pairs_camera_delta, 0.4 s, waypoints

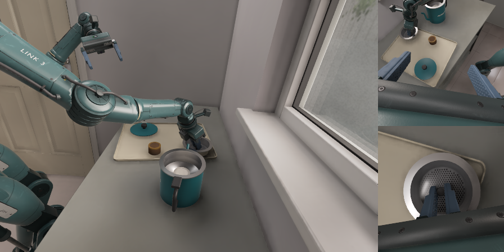R 33 80 793, 27 69 67, 62 40 -67, 15. L -339 -262 767, 44 87 -20, -88 38 -30, 110. Base. Camera 1200, 9 -88 -46

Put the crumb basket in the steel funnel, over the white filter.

R: position x=+2 y=-19 z=-11 rotation rx=+0.0 ry=+0.2 rz=+0.1 grip=-15 | L: position x=+0 y=+0 z=+0 | base forward=+0 left=+0 turn_left=+0.0
